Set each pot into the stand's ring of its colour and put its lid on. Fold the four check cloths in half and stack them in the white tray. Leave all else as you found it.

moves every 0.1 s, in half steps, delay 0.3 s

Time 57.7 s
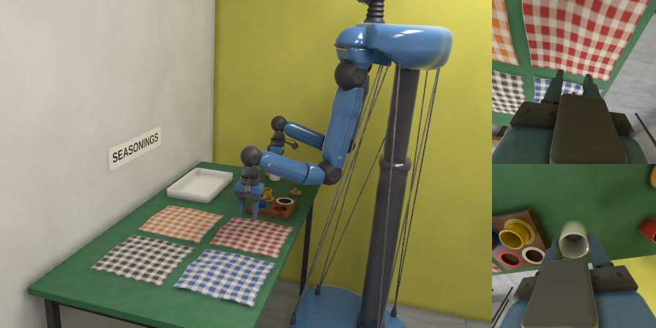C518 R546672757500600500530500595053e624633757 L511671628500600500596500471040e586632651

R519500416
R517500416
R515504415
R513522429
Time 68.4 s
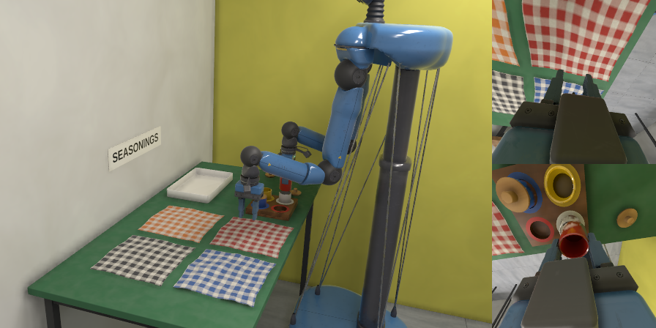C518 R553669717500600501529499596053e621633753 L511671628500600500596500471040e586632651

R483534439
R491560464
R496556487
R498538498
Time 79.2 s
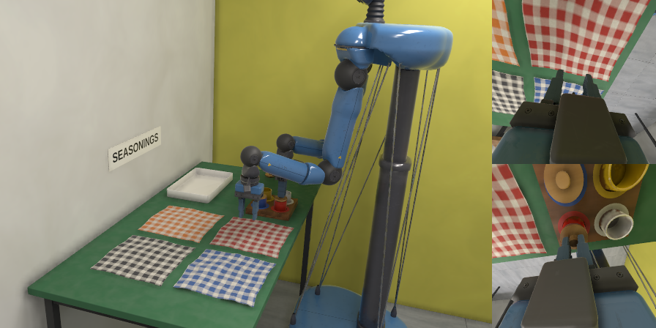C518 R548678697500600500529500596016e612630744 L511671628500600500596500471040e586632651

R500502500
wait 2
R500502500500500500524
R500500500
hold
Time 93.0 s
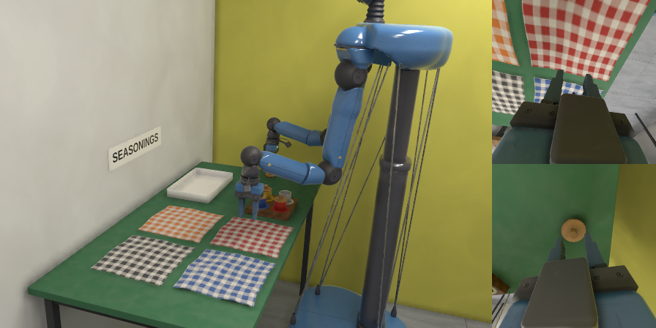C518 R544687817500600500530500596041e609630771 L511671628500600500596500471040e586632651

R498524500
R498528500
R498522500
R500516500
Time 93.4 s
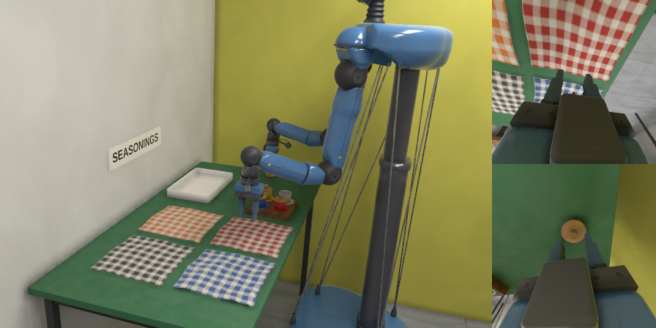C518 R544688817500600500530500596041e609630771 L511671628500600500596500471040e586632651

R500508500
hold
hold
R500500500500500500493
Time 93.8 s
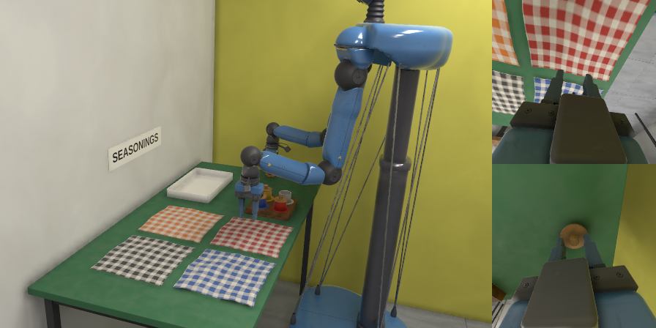C518 R543693817500600500530500596038e608630771 L511671628500600500596500471040e586632651

hold
hold
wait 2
R502498500500500500493
hold
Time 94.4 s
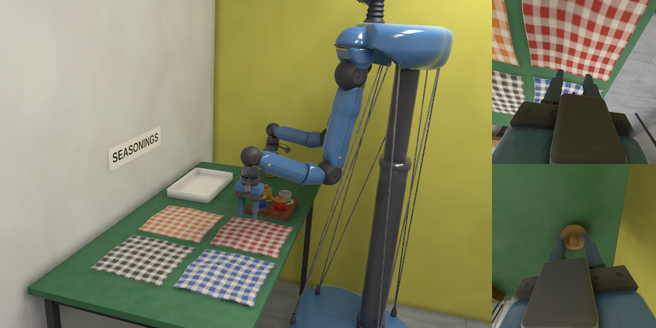C518 R543694817500600500530500596031e608630771 L511671628500600500596500471040e586632651

R500500500500500500493
hold
R500500500500500500493
hold
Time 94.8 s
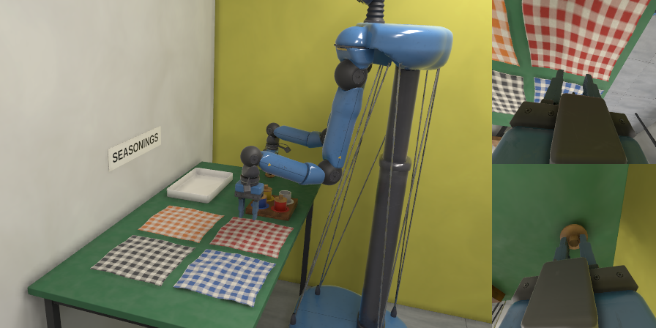C518 R543694817500600500530500596024e609630771 L511671628500600500596500471040e586632651

R500500500500500500493
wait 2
R500488500
R501474496
R503456480
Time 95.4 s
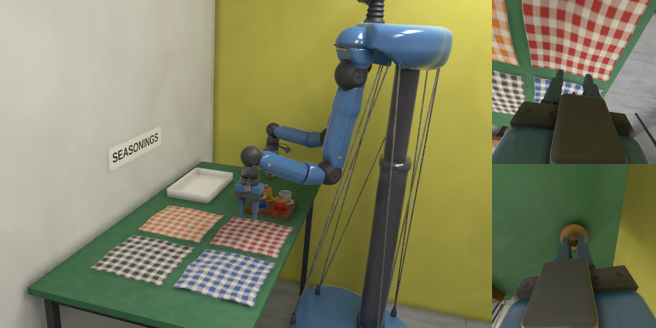C518 R543694817500600500530500596016e608630771 L511671628500600500596500471040e586632651

R506444460500498500500
R511456439
R514474425
R515484419
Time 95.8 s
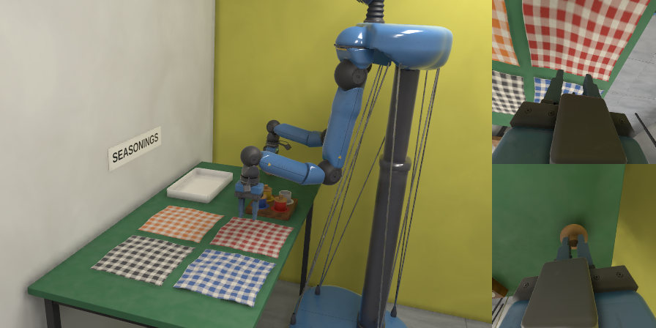C518 R543688816500600500530500596016e610630770 L511671628500600500596500471040e586632651

R513488419
R513488419
R515486419
R515486419
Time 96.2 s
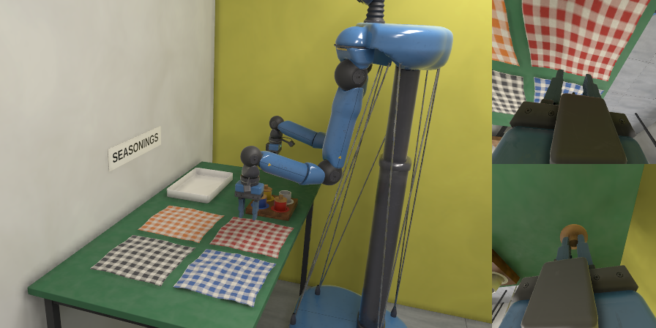C518 R546681800500600501529499596016e617632763 L511671628500600500596500471040e586632651

R513486419
R513486419
R515486417
R513486419
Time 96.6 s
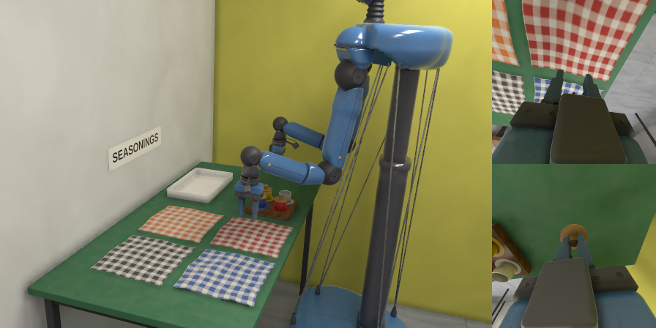C518 R550677780500600501529499596016e626633758 L511671628500600500596500471040e586632651

R513488419
R513488419
R511488419
R505490418
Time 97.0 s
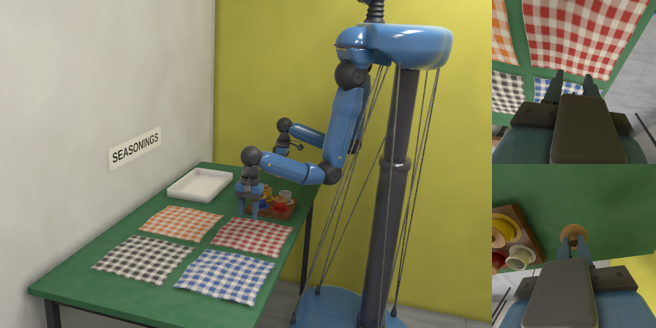C518 R552675764500600501529499596016e630633757 L511671628500600500596500471040e586632651

R503494415
R499498415
R497498417
R497498417
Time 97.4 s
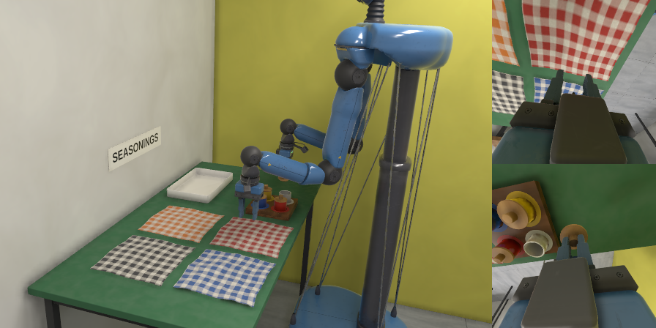C518 R555672744500600501529499596016e631633758 L512671628500600500596500471040e586632651

R498500421
R499508443
R498512471
R498508490
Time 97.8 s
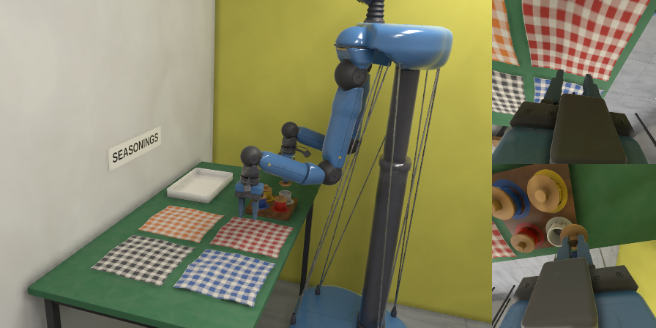C518 R555672725500600501529499596016e625633755 L511671628500600500596500471040e586632651

hold
hold
hold
R500502500
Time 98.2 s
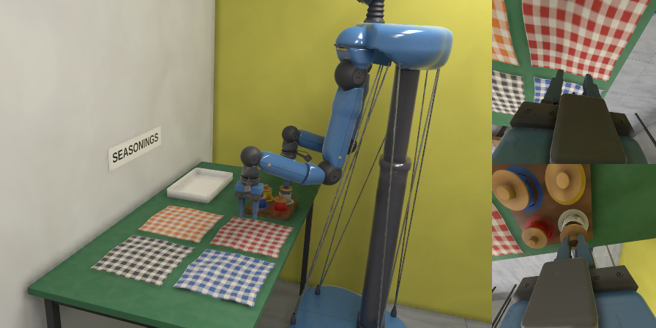C518 R555673719500600500529500596016e624633755 L511671628500600500596500471040e586632651

R500506500
R500508500
R500510500
R500512502
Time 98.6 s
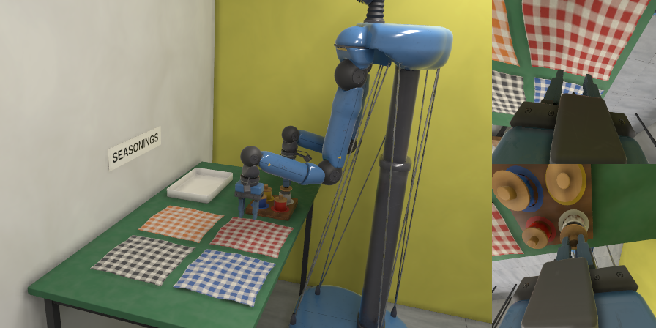C518 R555674719500600500529500596016e624633755 L511671628500600500596500471040e586632651

R500512502
R500512500
R500512500
R500508500
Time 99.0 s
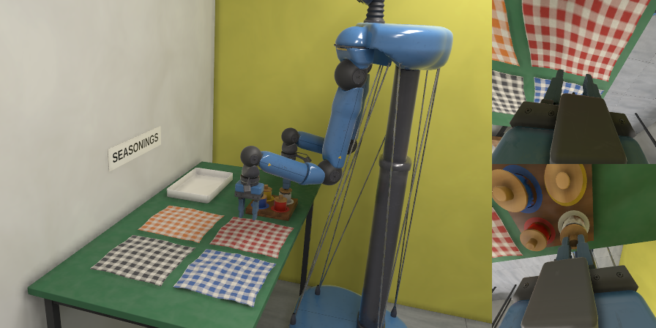C518 R555676719500600500529500596016e624633755 L511671628500600500596500471040e586632651

R500506500
hold
hold
R500502500500500500524
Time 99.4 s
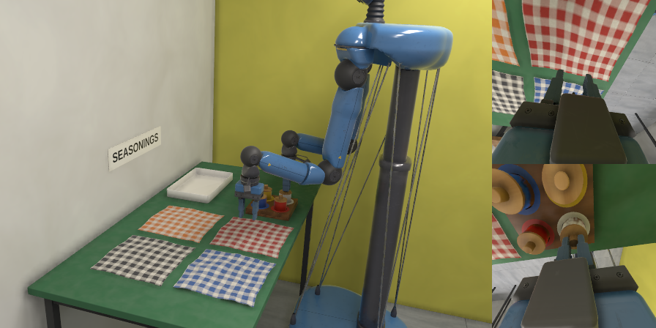C518 R554679719500600500529500596016e625633755 L511671628500600500596500471040e586632651

hold
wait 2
R500500500
hold
hold
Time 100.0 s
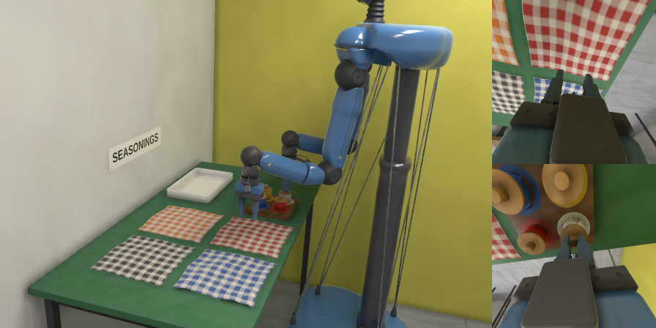C518 R554679719500600500529500596023e625633755 L512671628500600500596500471040e586632651

hold
R500488500
R500474500498496500500
R498462498498486500500
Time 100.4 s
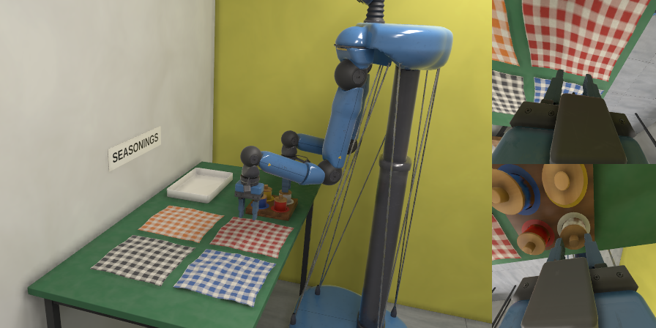C518 R554679719500600500529500596040e625633755 L511671628500600500596500471040e586632651

R497458495500478500500
R495472493500470500500
R495490493500466500503
R495498491500464500500
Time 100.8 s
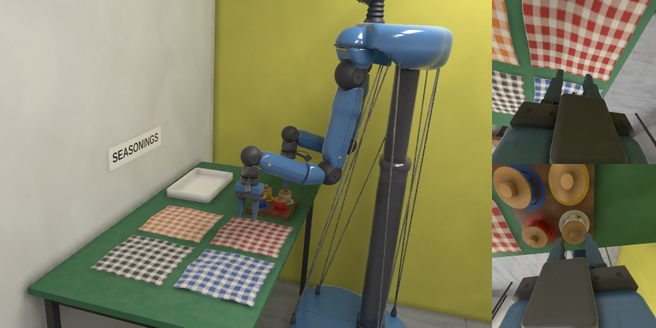C518 R554672719500600499522501598040e624633755 L511671628500600500596500471040e586632651

R495500491500464500500
R495500491500466500500
R495500491500466500504
R495500491500464500500
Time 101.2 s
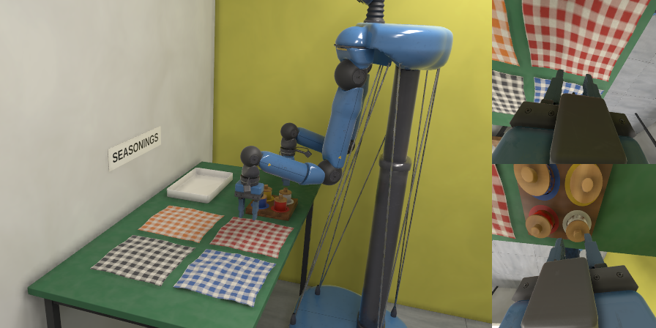C518 R553670717500600499496501600040e622633753 L511671628500600500596500471040e586632651

R493498493500464500500
R493498493500466500500
R495500491500466500500
R495500491500466500503
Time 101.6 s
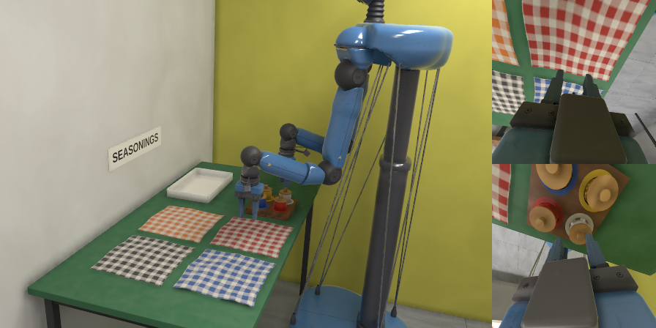C518 R552670715500600499465501594044e619632752 L511671628500600500596500471040e586632651

R495500491500466502500
R495500491500464502500
R495500491500464500500
R493498491500466500500
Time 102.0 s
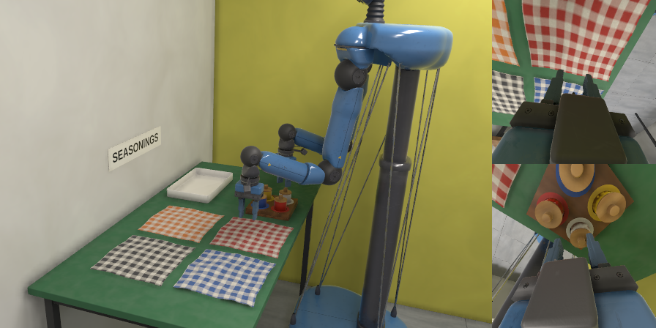C518 R550670713500600500445501583047e618632751 L511671628500600500596500471040e586632651

R493498491500466500500
R495500491500464500500
R495500493500464500503
R495500493500466500500
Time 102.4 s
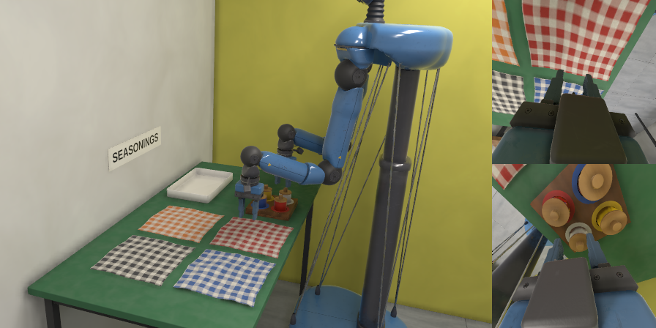C518 R549670711500600499424500565047e617632750 L511671628500600500596500471040e586632651

R495500491500468500500
R495500493500476500500
R496498497500484500500
hold
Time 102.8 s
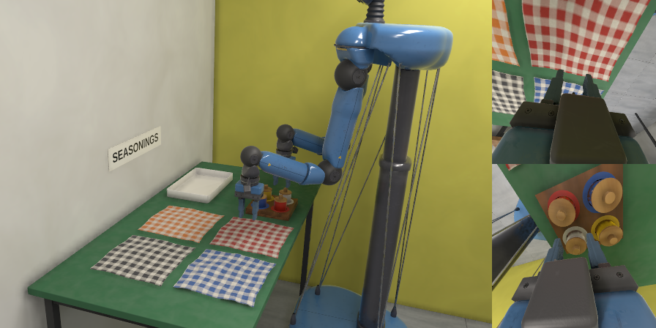C518 R548670709500600500408500540050e615631749 L511671628500600500596500471040e586632651

hold
hold
hold
L502500502 B501501500
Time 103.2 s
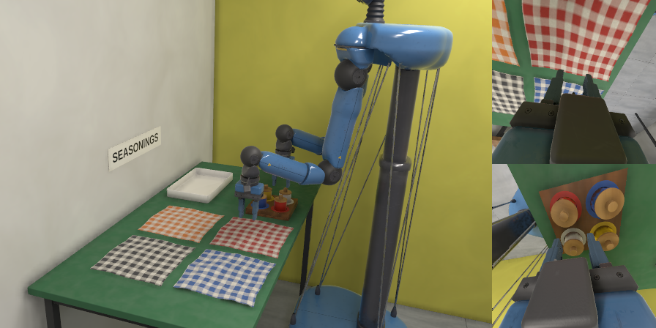C518 R547670709500600500406500533050e614631748 L511671628500600500596500471040e586632651

L503500507 B501503500
R500500498 L503500509 B501504500
L505500507 B501505500
L507500509 B502506500
L508500513 B502508500
L510500516 B502509500
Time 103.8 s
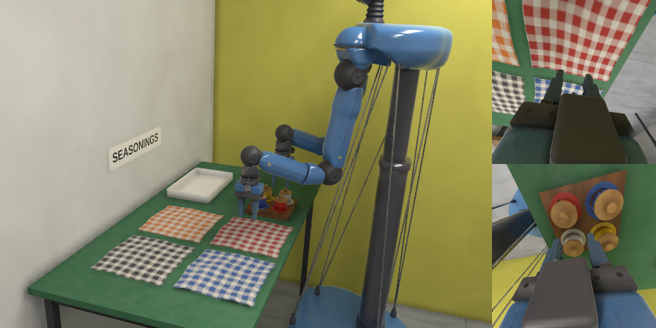C518 R547670708500600500406500533050e613631747 L511671628500600500596500471040e586632650

L511500518 B502510500
L511500518 B502511500
L511498520 B502512500
L513500522 B503513500
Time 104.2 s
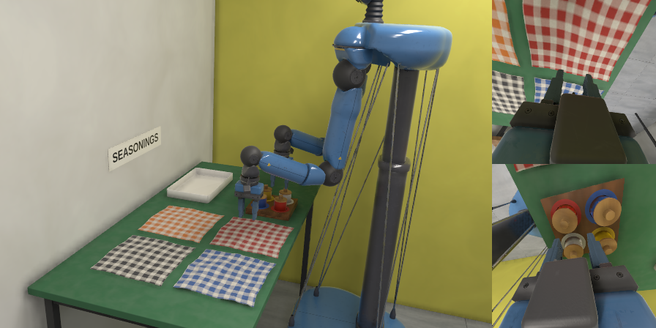C518 R545670704500600500406500533050e611631744 L511671628500600500596500471040e587633647

L514500525 B503513500
L514500525 B503514500
L514500526 B503515499
L514500526 B503515499
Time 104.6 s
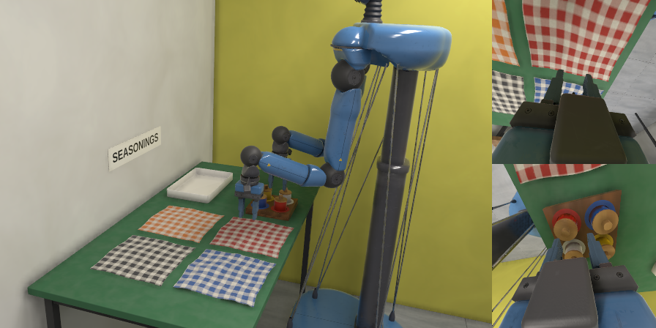C518 R542670699500600500406500533050e608631739 L511671628500600500596500471040e587633643

L516500527 B503515500
L518500527 B504516500
L516498529 B504516500
L516500529 B503516500
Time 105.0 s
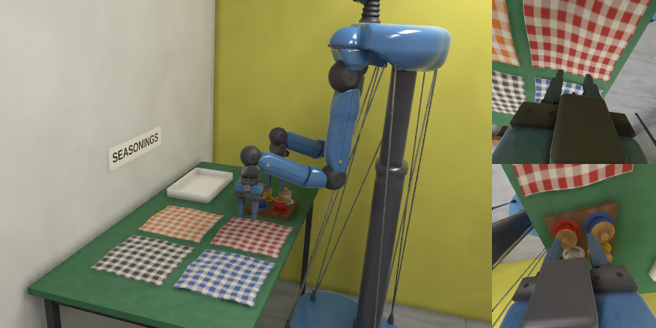C518 R539670694500600500406500533050e605631733 L511671628500600500596500470040e588633638

L516500527 B503516500
L516498527 B504516500
L518500527 B504515500
L516500527 B503515500
